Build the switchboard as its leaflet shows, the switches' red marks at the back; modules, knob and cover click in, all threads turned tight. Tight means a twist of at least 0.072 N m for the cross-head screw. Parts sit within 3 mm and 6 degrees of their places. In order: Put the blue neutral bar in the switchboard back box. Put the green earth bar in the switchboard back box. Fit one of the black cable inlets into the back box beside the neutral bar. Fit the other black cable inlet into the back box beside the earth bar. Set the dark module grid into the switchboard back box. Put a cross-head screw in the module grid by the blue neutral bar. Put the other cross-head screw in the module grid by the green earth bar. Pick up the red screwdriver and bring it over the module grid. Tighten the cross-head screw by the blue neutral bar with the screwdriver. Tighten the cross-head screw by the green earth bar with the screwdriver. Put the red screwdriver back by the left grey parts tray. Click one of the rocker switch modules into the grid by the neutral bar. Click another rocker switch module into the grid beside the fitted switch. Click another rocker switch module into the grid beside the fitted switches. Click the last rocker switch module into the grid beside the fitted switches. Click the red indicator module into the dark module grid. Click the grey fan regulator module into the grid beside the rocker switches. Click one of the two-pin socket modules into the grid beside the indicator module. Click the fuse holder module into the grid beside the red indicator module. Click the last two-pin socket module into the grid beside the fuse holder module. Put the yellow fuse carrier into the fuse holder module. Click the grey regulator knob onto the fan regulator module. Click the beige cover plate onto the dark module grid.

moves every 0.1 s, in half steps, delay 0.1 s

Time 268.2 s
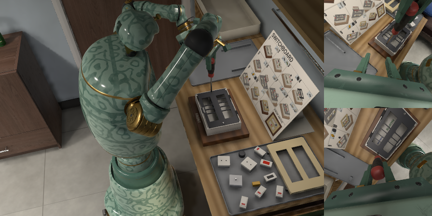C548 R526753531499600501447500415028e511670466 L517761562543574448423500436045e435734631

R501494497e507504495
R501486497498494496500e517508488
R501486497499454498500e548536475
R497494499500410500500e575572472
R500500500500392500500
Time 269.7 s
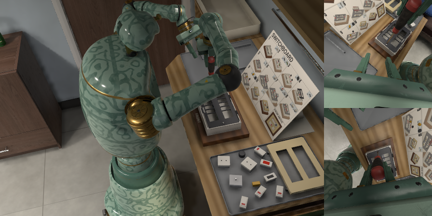C548 R527751531500600502596499529028e534705458 L517761562543574448423500436045e435734631

R496500500499386498500
R497498499499386498500
R499498498499388498500
R500500500499388498500
R498500501499388498500
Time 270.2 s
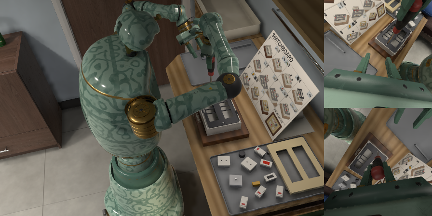C548 R527751531499600502522498597028e535716461 L517761562543574448423500436045e435734631

R498500501499388498500e497516508
R499500498499388498500e499502503
R499498498499388498500e500500500
R499498498500388500500e500502504
R500498500500388500500e500494500
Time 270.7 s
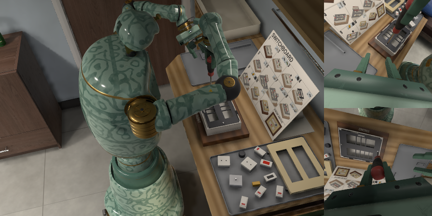C548 R527751531499600501427499568028e535719462 L517761562543574448423500436045e435734631

R499500498499388498500e500492500
R499498498499386498500e500496500
R500498500500386500500e500500500
R500498500500388500500e499506503
R499498498499388498500e499510503
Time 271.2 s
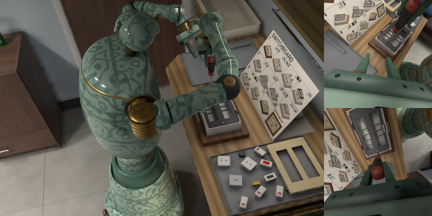C548 R527751531500600500404500471028e535718462 L517761562543574448423500436045e435734631

R497498499499386498500
R500500500499394498500
R500500500500434500500
hold
hold
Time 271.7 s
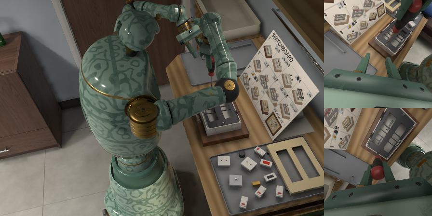C548 R527751531500600501447501415028e534724464 L517761562543574448423500436045e435734631

R500498500500500500500
hold
hold
R497502499
R497512497
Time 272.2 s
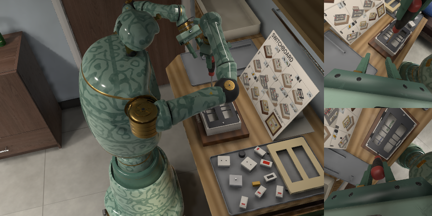C548 R527751531500600501447501415028e534724464 L517761562543574448423500436045e435734631

R498520496500508500500
R499518498500546500500
R501510497498588501500
R502508499498608501500
R502508499496614502500
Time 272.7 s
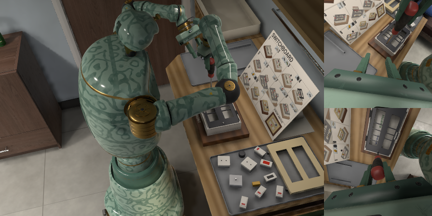C548 R527753530500600502411501454028e535720461 L517761562543574448423500436045e435734631

R499506498496614502500
R499506498496614502500
R499506498496614502500
R499508498497614503500
R497508497499616503500
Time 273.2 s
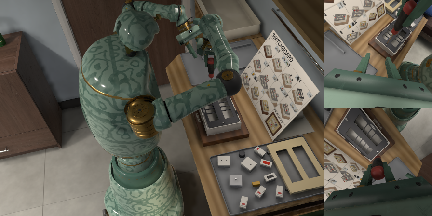C548 R527753531500600502415499553028e534707459 L517761562543574448423500436045e435734631

R497506497499616503500
R497506499499614503500
R498506501500614504500
R497506499499614503500
R496506500499614503500
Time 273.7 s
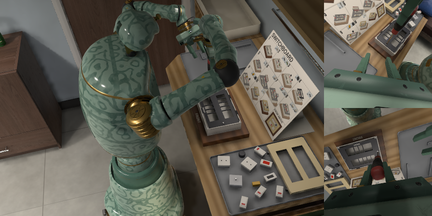C548 R527753530500600502505498600028e531694458 L517761562543574448423500436045e435734631

R496506502501614502500
R498506501502614504500
R498506501502614504500
R498506501501614502500
R498506501503614501500
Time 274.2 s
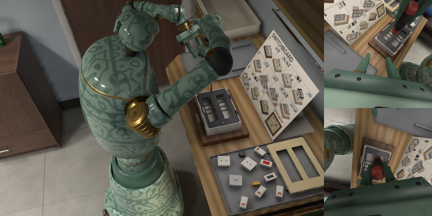C548 R527753530500600501589499546028e525682459 L517761562543574448423500436045e435734631

R498506501503614501500
R501506502502614499500
R501506502502614499500
R501506502502614499500
R500506500502614499500
